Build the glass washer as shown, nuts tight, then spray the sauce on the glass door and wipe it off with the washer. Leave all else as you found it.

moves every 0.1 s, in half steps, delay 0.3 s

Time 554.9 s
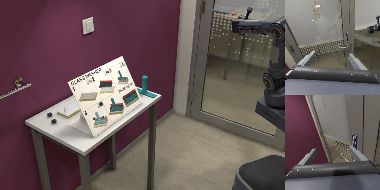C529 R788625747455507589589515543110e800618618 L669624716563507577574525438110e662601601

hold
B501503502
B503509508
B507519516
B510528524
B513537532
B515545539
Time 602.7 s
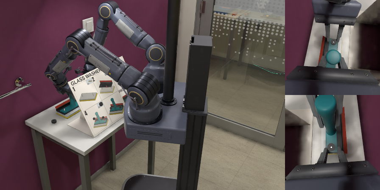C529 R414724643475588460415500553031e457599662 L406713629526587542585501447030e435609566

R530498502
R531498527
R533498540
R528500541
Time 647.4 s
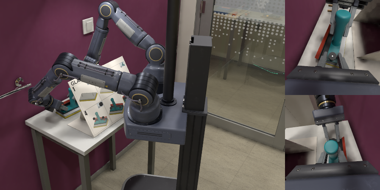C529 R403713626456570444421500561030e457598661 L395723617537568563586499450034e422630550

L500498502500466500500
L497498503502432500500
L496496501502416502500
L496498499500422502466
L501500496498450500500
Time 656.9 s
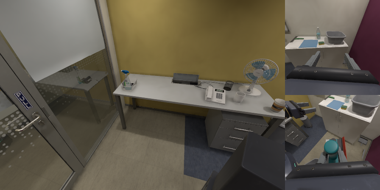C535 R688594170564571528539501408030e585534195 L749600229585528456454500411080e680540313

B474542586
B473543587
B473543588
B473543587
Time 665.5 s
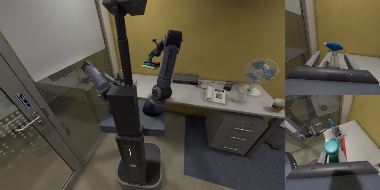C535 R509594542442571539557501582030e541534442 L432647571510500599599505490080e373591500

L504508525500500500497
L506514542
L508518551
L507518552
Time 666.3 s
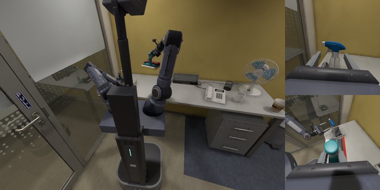C535 R509594542442571539557501582030e541534442 L433651582510500599599505490077e376596504

L505498540e518502513
L504498530
L502498520
L501498510
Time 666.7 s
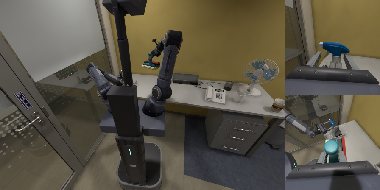C535 R509594542442571539557501582030e541534442 L434653592510500599599506490075e379598507

hold
hold
L499498497500500500479
hold
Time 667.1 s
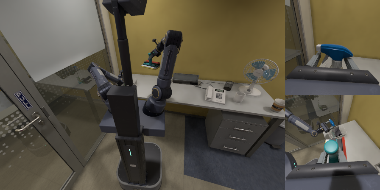C535 R509594542442571539557501582030e541534442 L435653598510500599599506490075e381599509

hold
hold
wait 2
L501496498
hold
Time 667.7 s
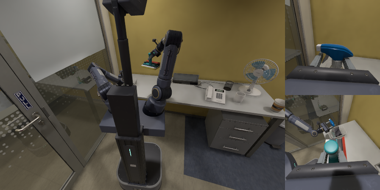C535 R509594542442571539557501582030e541534442 L435653598510500599599506490057e381599508

hold
R510498487 L501482498
R522498478500498500500 L501466498
R536498465500496500500 L502446497
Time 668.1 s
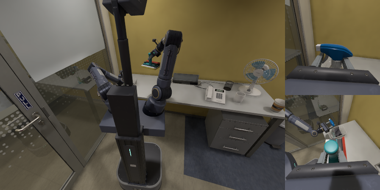C535 R509594542442571539557501582030e541534442 L435653598510500599599506490056e381599508

R544498459500494500500 L502432497
R547498453502494501500 L501426498
R548500452502494501500 L501426498
R548500452500494500500 L499424497e505442475
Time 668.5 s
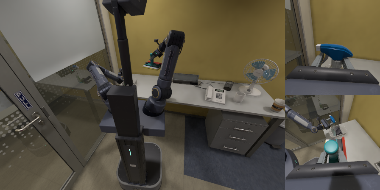C535 R514595537441571538555501583030e543534439 L435645598510500599599506490056e381594507

R546498455500494500500 L500424496500502500500e504442472
R546498455500494500500 L502422488501506498500e499442465
R547500453500494500500 L506420478501512498500
R546500452500494500500 L510422462500520500500
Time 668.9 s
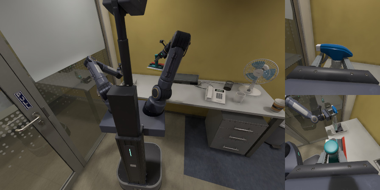C535 R525595527439571536551500586030e549535431 L435630598510500599599506490056e381582502

R546498455500496500500 L513420450502526501500
R546498455500494500500 L512416438502532501500
R546498455500494500500 L514414435500536500500
R544500456500494500500 L514420435500536500500e452482415
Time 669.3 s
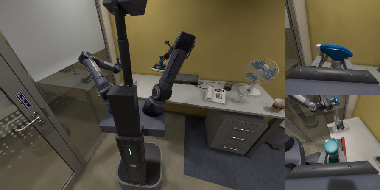C535 R535595518438571533548500588030e552535425 L437613592521500598598505479056e379569492

R542500459502496501500 L517426438500534500500e435518428
R536500465502496501500 L516422436500536500500e420548434
R528498472 L515418433501536498500e412584448
R514498483 L511412433503536499500
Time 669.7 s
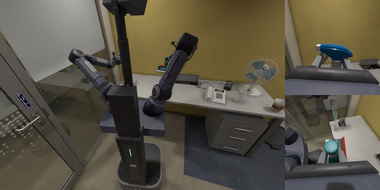C535 R544596509437571531544500590030e554536420 L440597579545501589589505455056e372560474

R507498492 L507408431503536499500e425628490
L506408430503536499500e452602503
R501498498500498500500 L511408424502538497500e474576513
L512408422502540497500
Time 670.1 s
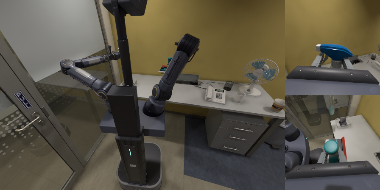C535 R549596504436570530543500590030e555537417 L444580565566501575575506434056e355575463

L511410424501540498500
L512410426501538498500
L512410426501538498500
L510412425501538498500e517500542
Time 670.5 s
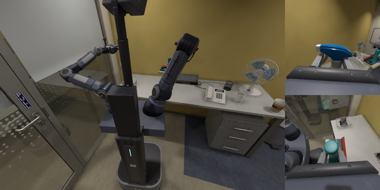C535 R549596505436571530542500591030e555537418 L446562550584501554554506416056e348591464

L509410424501538498500e523492545
L509412424501538498500e527476538
L510410423501538498500e529458526
L510410423501538498500e533452526
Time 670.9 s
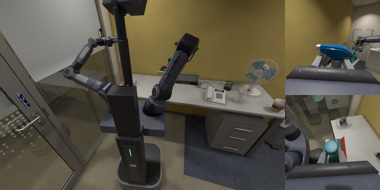C535 R549596505436571530542500591030e555537418 L449544534595501530530506405056e351592471

L510414425501536498500e536444518
L507426435499532497500e532450512
L504442449500524500500
L502466471500514500500
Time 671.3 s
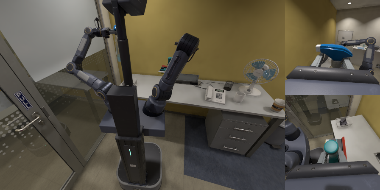C535 R549596505436571530542500591030e555537418 L450525518600501503503506400056e357584477

L501484487
hold
hold
hold
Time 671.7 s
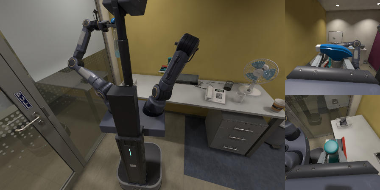C535 R549596505436571530542500591030e555537418 L451515510599501487487506401056e363576479

hold
hold
L502500497
hold
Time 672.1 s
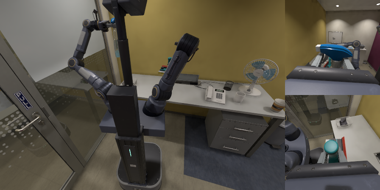C535 R549596505436571530542500591030e555537418 L451515510599501487487506401056e363576479

hold
hold
B499501502
B497501504
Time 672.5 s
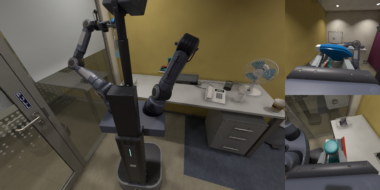C535 R549596505436571530542500591030e555537418 L451515510599500487487506401056e363576479

B496501505
hold
hold
B499500500
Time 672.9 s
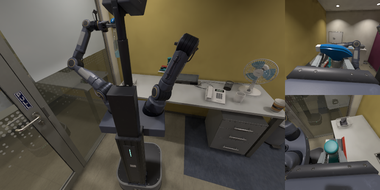C535 R549596505435571529542500591030e555537418 L451516510599500488488506401056e362576478

R501498498 B499501501
hold
B499501502
B498500503
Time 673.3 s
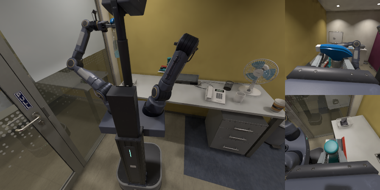C535 R548596504435571529541500591030e554537418 L450516509599501489489506401056e361576477

B497501503
B497501503
B497501503
B497501504
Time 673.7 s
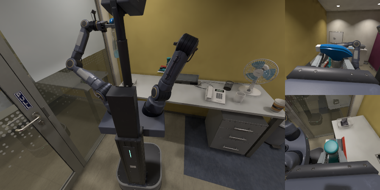C535 R547596504435571529540500591030e554537417 L449516508599500489489506401056e361576475

B497501504
B496501504
B496501505
B496502505
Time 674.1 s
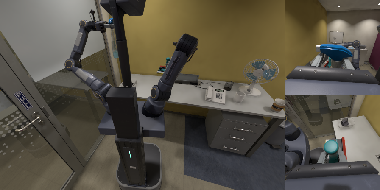C535 R545596504435571528540500592030e554537417 L447516506600501490490506401056e359576473

B496502505
B495502506
B495502506
B495502506
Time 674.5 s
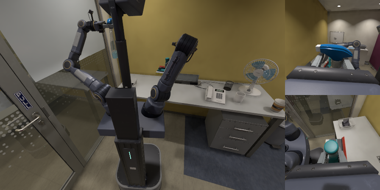C535 R543596503434571527538500592030e553537416 L445515504600501492492506401056e358576470

B495502506
B495501506
B495501506
B495502506
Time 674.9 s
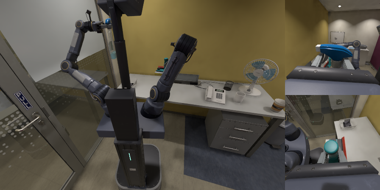C535 R541596502434571526537500593030e552537416 L443515502600500493493506400056e356576466

B495502506
B495502507
B494502507
B494502506
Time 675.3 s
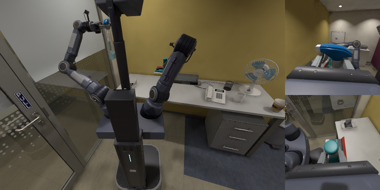C535 R538596501434571525535500594030e551537415 L440515499600501495495506400056e354576462

B495502506
B496502506
B495502506
B495501506
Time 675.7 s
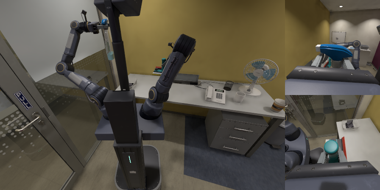C535 R535596500433571523533500594030e550537414 L437515496600500497497506400056e352576457

B495501506
B496502505
B496502505
B496502505
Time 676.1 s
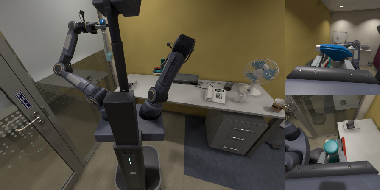C535 R533596499433571522531500595030e549537414 L435515494600500499499506400056e351576453

B496501504
B497501504
B497501504
B497501503
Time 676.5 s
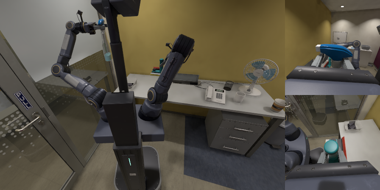C535 R531596499432571521530500595030e548537414 L433516492600500500500506400056e349576449

B497501503
B498501503
L500498496 B498501503
hold
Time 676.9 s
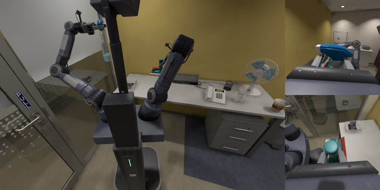C535 R529596498432571520529500596030e547537413 L432516490600500501501506400056e348576447

B499500501
hold
B499500501
B498501503
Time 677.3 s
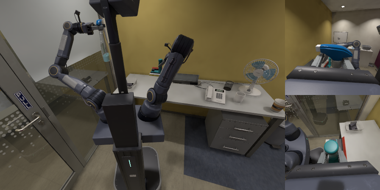C535 R528596498432571520528500596030e547537413 L431515489600500502502506400056e347576445

B489504513
B475508529
B462512545
B455515554
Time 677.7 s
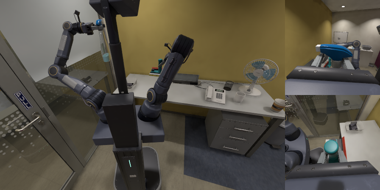C535 R528596498432570519528500596030e547537413 L430516488600501503503506400056e347576444

B457514551
B465511541
B480506524
B492505513
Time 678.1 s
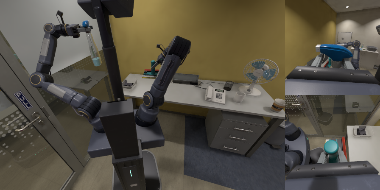C535 R512595489430570512517500599030e541537407 L416515468599500514514506401056e339576415

B490511519
B481522535
B471531550
B464537561
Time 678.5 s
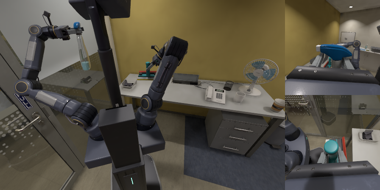C535 R501596483429570505508500600030e536537404 L407516454597501523523506403056e335576394

B462539564
B463538564
B467534557
B474527546
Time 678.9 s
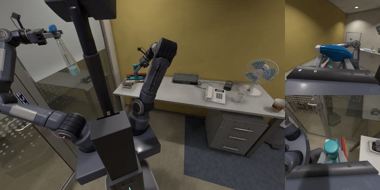C535 R472595471429571494492500600030e524537400 L385515427592500538538506408056e324576363

B483518531
B493509514
B497510513
B496521526
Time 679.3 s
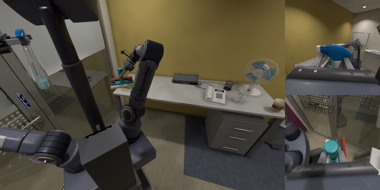C535 R447595456431571483476500597030e507537393 L367515399585500552552506415056e318576323

B493534542
B489545555
B487551563
B487552565
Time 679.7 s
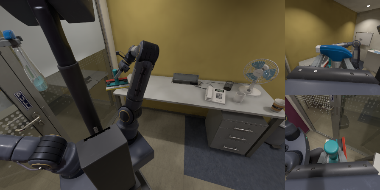C535 R437596453432570478470501596030e500537392 L361515392582501557557506418056e315576311

B487550563
B489543555
B492532541
B496519525
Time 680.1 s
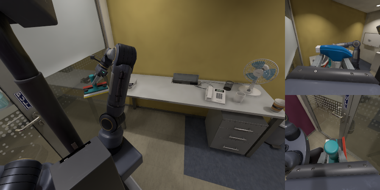C535 R400596432437571467453500588030e477537385 L337515357570500571571506430056e308576273

B500509511
B504513515
B508526529
B511540544
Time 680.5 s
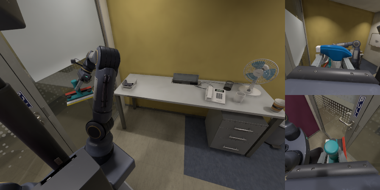C535 R382595418441571461444500583030e460537379 L327516336562500578578506438056e308576246

B513550555
B513556562
B514557563
B513551557
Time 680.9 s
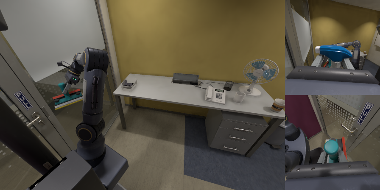C535 R361596407445570455436500577030e446537375 L314516321554500584584506446056e305576231

B511544550
B508533538
B505518521
hold
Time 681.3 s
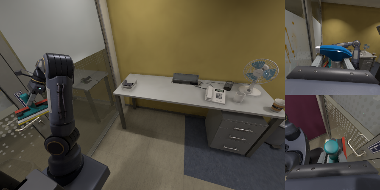C535 R330596383453571447425500566030e415537364 L297516290540500592591506460056e302576197

hold
hold
hold
hold
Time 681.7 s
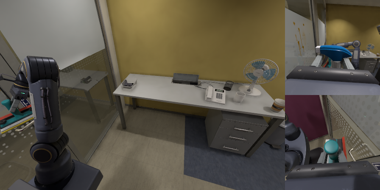C535 R317596370457571443420500560030e403537358 L291515275533500594594506467056e303576182

hold
hold
hold
hold
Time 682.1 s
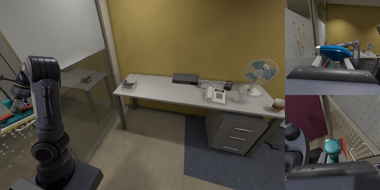C535 R317596370457571443420500560030e403537358 L291516276533500594594506467056e303576183

hold
R504492500502498508500 L506492517
R503486502504494516500 L509484537500498500500
R507480504507492525500 L514476561500496500500
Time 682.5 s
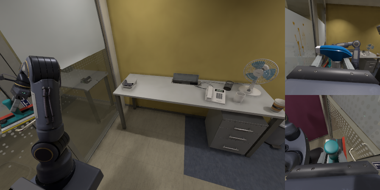C535 R317596371457571443420500560030e403537358 L291515276533500594594506467056e303576183

R507476504508490530500 L515470575500494500500
R507472504510488535500 L517466583e495458550
R508470502510486535500 L517466583500496500500e495458553
R507472504511488534500 L513474565500494500500e499466543
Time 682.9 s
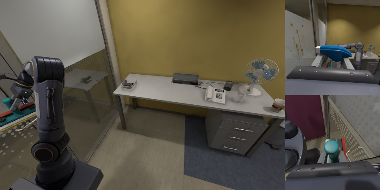C535 R318593371451567444419487557030e407538358 L293512286532501595595506468056e303572186

R506472501511488534500 L511480545
R507472500508488534500 L506490522
R507470500510486535500 L503494506
R508470502511486534500
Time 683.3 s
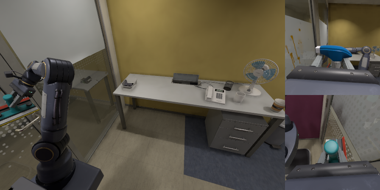C535 R319587372440557444420462547030e415540359 L296506301529501596596506471056e302563196

R508470502511488534500
R508470502510488535500
R509470500510488535500e527520518
R511470501510488535500
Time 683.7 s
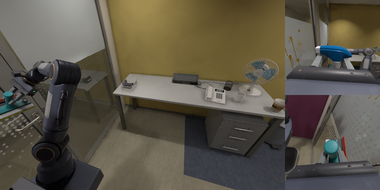C535 R320582373433545441428440536030e421543360 L296505303528501596596506472056e302562199

R511470501510488535500
R512470500510488535500
R510470499510488535500
R509470500510488535500
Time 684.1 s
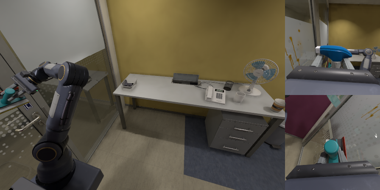C535 R321577373429533439441423526030e426547363 L296505303528501596596506472056e302562199

R511470501511488536500
R513470501511488536500
R514470499510488535500
R513470498510488535500
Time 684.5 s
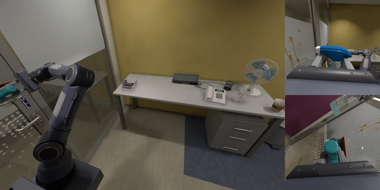C535 R323570374428518433464408514030e429551368 L296505303528501596596506472056e302562199

R510472499509488533500
R510476499508490530500
R509482500506494522500e504526525
R505490499503496511500e503516515
